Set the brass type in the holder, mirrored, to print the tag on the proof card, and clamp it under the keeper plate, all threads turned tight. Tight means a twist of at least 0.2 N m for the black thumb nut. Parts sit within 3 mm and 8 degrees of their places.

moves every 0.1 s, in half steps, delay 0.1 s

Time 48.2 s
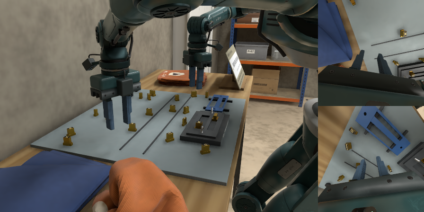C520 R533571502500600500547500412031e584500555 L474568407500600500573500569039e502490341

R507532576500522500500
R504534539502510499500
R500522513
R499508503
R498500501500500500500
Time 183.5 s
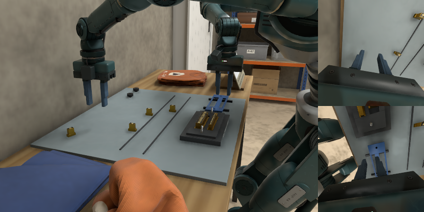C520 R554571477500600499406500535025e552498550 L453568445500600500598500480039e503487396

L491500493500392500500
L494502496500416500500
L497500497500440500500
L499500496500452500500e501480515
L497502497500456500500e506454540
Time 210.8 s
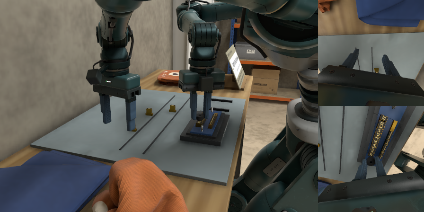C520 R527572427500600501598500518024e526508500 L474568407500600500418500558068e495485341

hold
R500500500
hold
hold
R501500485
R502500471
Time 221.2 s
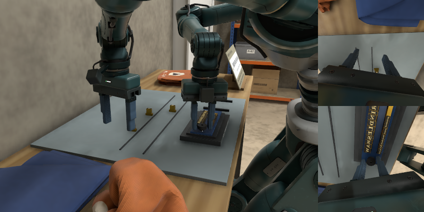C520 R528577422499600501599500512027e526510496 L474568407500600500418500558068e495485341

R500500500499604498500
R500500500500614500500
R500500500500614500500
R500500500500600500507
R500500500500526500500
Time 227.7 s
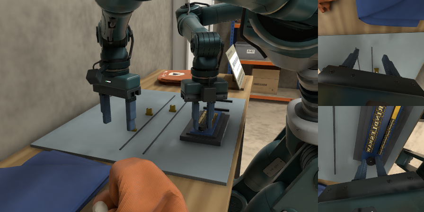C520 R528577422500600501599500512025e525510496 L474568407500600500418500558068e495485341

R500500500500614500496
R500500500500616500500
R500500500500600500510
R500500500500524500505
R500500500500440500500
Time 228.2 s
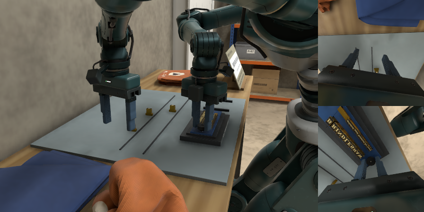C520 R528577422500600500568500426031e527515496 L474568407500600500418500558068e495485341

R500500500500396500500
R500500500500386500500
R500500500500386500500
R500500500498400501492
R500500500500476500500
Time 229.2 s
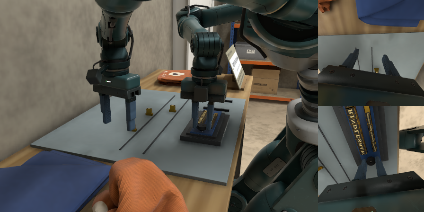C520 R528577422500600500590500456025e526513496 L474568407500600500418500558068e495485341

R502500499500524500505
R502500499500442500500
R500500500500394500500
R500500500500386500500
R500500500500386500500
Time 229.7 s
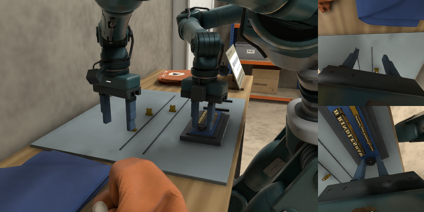C520 R528577422500600500590500456030e526513496 L474568407500600500418500558068e495485341

R500500500500400500492
R500500500500476500500
R500500500500558500500
R500500500500604500500
R500500500500614500496
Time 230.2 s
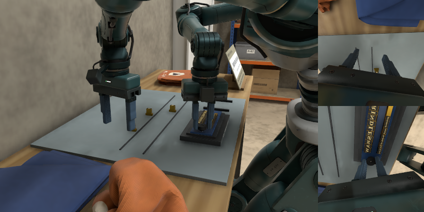C520 R528577422500600500600500496025e526510496 L474568407500600500418500558068e495485341

R500500500499608498500
R500500500499594498500
R500500500500558500500
R502500499500522500500
hold
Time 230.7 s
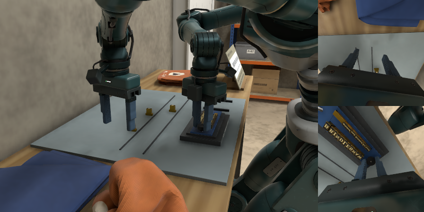C520 R528577422500600500564500423025e527515497 L474568407500600500418500558068e495485341

hold
R502500499500462500510
R502500499500424500505
R500500500500400500500
R499500503500390500500
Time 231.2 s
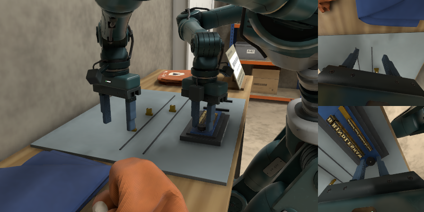C520 R528577422500600500580500440030e526513496 L474568407500600500418500558068e495485341

R498500501500386500500
R500500500500400500492
R500500500500476500500
R500500500500560500500
R500500500500606500500e506528504
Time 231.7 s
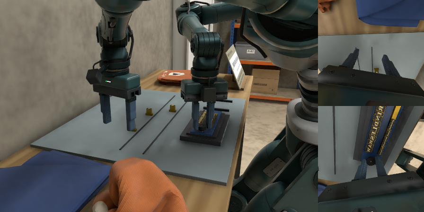C520 R528577422500600500599500512025e525509496 L474568407500600500418500558068e495485341

R500500500500614500496
R500500500500614500500
R500500500500600500510
R500500500500524500505
R502500499500440500500
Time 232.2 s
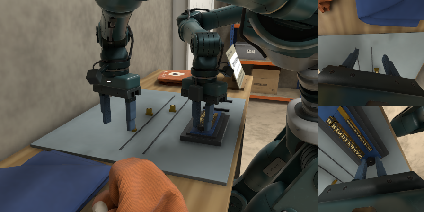C520 R528577422500600500568500426026e527515497 L474568407500600500418500558068e495485341

R500500500500394500500
R500500500500386500500
R500500500500386500500
R500500500500400500492
R500500500500476500500
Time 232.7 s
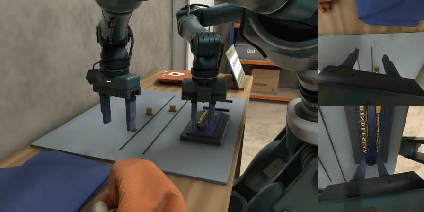C520 R528577422500600500600500495030e526510496 L474568407500600500418500558068e495485341

R500500500500560500500
R500500500500606500500
R500500500500614500497
R500500500500614500500
R500500500500600500506
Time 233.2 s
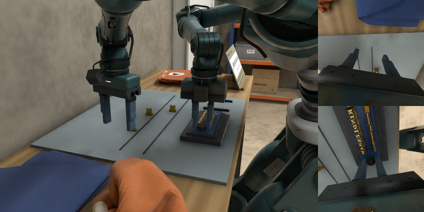C520 R528577422500600500590500456025e526512496 L474568407500600500418500558068e495485341

R500500500500524500500
R502500499500440500500
R500500500500394500500
R500500500500386500500
R500500500500386500500
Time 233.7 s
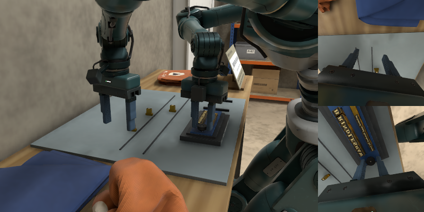C520 R528577422500600500590500456031e526512496 L474568407500600500418500558068e495485341

R500500500500402500491
R500500500500476500500
R500500500500558500500
R500500500500604500500
R500498500500614500500e507530506
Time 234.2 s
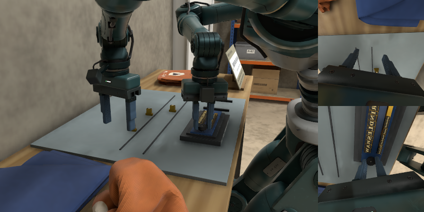C520 R528577422500600500600500496024e525509496 L474568407500600500418500558068e495485341

R500498500499616498500
R500498500499600498507
R500498500500524500500
R500500500500442500500
R502502499500396500500
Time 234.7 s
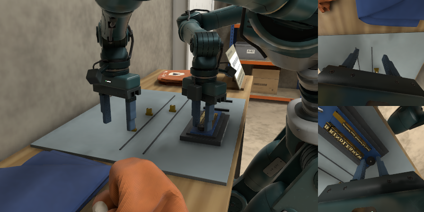C520 R528577422500600500568500427031e527515497 L474568407500600500418500558068e495485341

R500500500500386500500
R500500500500386500500
R500500500498400501491
R500500500500476500500
R500500500500560500500
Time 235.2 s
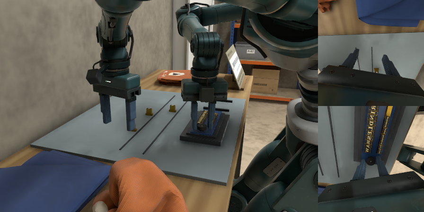C520 R528577422500600500599500512029e525509496 L474568407500600500418500558068e495485341

R500500500500604500500
R500500500500612500500
R500500500500606500500
R500500500500594500500
R500500500500558500500
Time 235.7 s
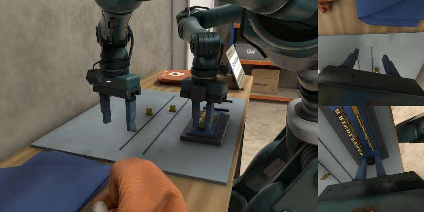C520 R528577422500600500581500441024e526513496 L474568407500600500418500558068e495485341

R502500499500524500500
hold
hold
R502500499500460500507
R502500499500422500500
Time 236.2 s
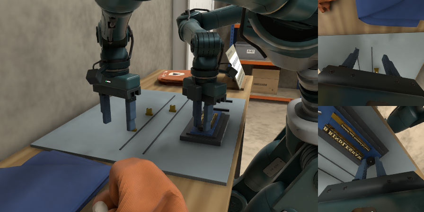C520 R528577422500600500562501421024e527515496 L474568407500600500418500558068e495485341

R500500500500398500500
R500500500500392500500
R498500501500388500500
R500500500500400500491
R500500500500476500500
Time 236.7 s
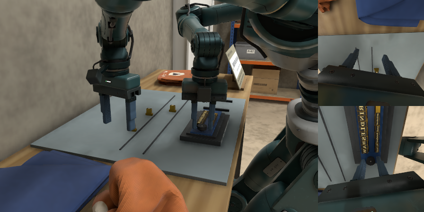C520 R528577422500600500600500495031e525510496 L474568407500600500418500558068e495485341

R500500500500560500500
R500500500499604498500
R501500502499614498500
R501500502500614500500
R501500502502600499510
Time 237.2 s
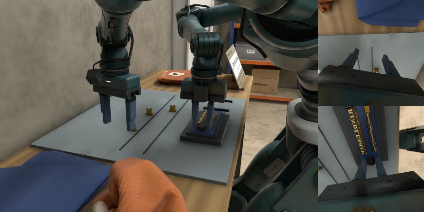C520 R528577422500600500590500456025e526512496 L474568407500600500418500558068e495485341

R502500499500524500505
R502500499500442500500
R502500499500396500500
R500500500500386500500
R498498501500384500500
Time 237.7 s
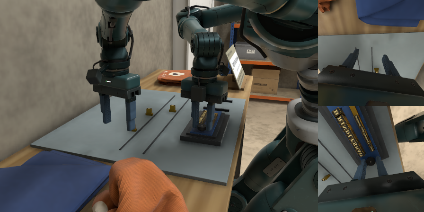C520 R528577422500600500589500455033e526512496 L474568407500600500418500558068e495485341

R500500500500400500487
R500500500500476500500
R500500500500560500500e503518503
R500500500500604500500
R500500500500614500500
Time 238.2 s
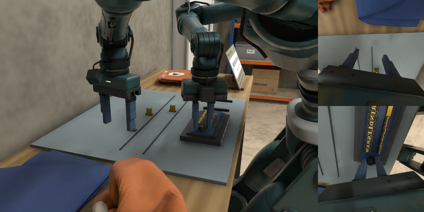C520 R528577422500600500600500495024e525510496 L474568407500600500418500558068e495485341

R500500500500614500500
R500500500500600500507
R500500500500524500500
R500500500500442500500
R500500500500396500500
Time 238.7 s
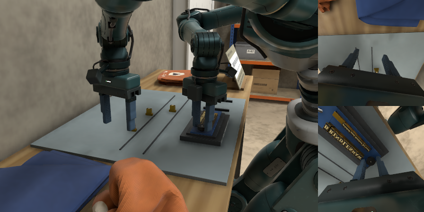C520 R528577422500600500568500427031e526514496 L474568407500600500418500558068e495485341

R502500499500386500500
R500500500500386500500
R500500500500400500491
R500500500500476500500
R500500500500558500500
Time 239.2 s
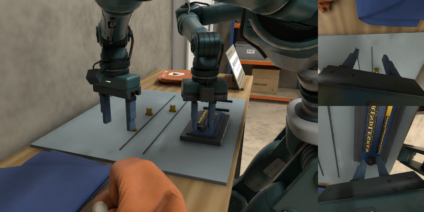C520 R528577422500600500599500512029e525509496 L474568407500600500418500558068e495485341

R500500500500604500500
R500500500500614500500
R500500500499616498500
R501500502499600498507
R500500500500524500500
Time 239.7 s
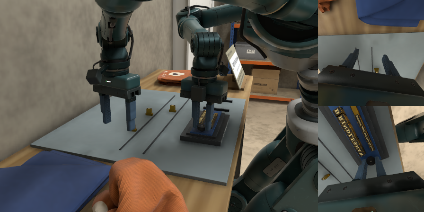C520 R528577422500600500579500439024e526513496 L474568407500600500418500558068e495485341

R502500499500440500500
R502500499500396500500
R501500502500386500500
R500500500500386500500
R500500500500400500491
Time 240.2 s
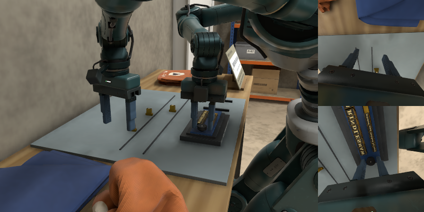C520 R528577422500600500597500475031e526510496 L474568407500600500418500558068e495485341

R500500500500476500500
R500500500500558500500
R500500500500604500500e506526504
R500500500500614500500
R500500500500608500500
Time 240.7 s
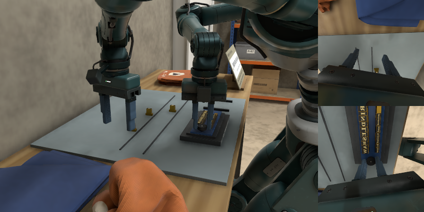C520 R528577422500600501597500476025e526511496 L474568407500600500418500558068e495485341

R500500500500594500500
R500500500500558500500
hold
hold
R500500500500500500500
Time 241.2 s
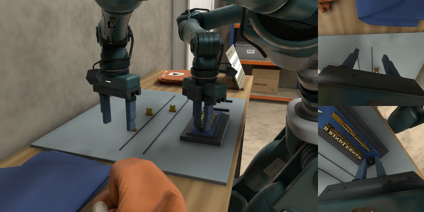C520 R528577422500600500563500422024e527515496 L474568407500600500418500558068e495485341

hold
R500500500500494500507
R500500500500462500500
R500500500500426500500
R502500499500402500500
R502500499500392500500
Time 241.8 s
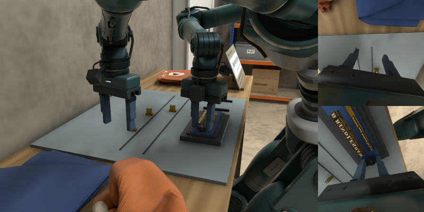C520 R528577422500600500585500448031e526513496 L474568407500600500418500558068e495485341

R500500500500388500500
R500500500500400500491
R500500500500476500500
R500498500500558500500
R500498500499606498500
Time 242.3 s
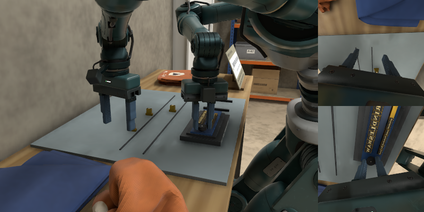C520 R528577422499600501600501505025e525509495 L474568407500600500418500558068e495485341

R500498500499614498500
R500498500500614500500
R500498500500600500510
R500498500500524500505
R501500502500442500500
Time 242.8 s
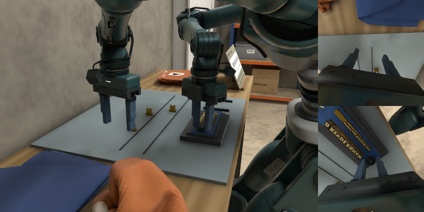C520 R528577422500600500565500424032e526514496 L474568407500600500418500558068e495485341

R500502500500396500500
R502502499500386500500
R500500500500386500500
R500500500500400500492
R500500500500476500500
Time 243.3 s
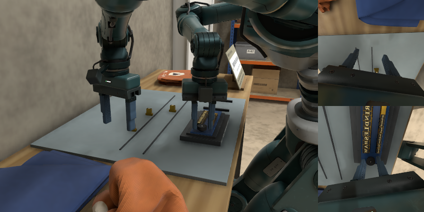C520 R528577422500600500600500504026e525509496 L474568407500600500418500558068e495485341

R500500500500558500500
R500500500500604500500
R500500500500614500496e506528504
R500498500500614500500
R500498500500600500510
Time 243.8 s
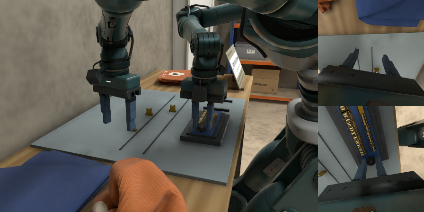C520 R528577422500600500585500447025e526511496 L474568407500600500418500558068e495485341

R500498500500524500505
R502500499500442500500
R500500500500396500500
R500500500500386500500
R500500500500386500500
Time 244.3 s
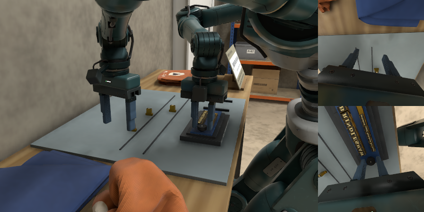C520 R528577422500600501594500465030e526512496 L474568407500600500418500558068e495485341

R500502500500400500492
R500500500500476500500
R500500500500558500500
R500500500500604500500
R500500500500614500496
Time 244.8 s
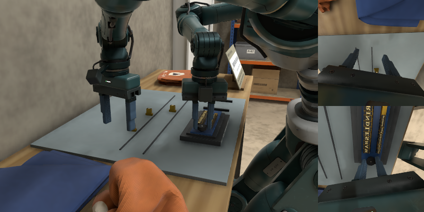C520 R528577422500600501599500486025e525509496 L474568407500600500418500558068e495485341

R500500500500616500500
R500500500500600500510
R500500500500524500505
R500500500500440500500
R500500500500396500500
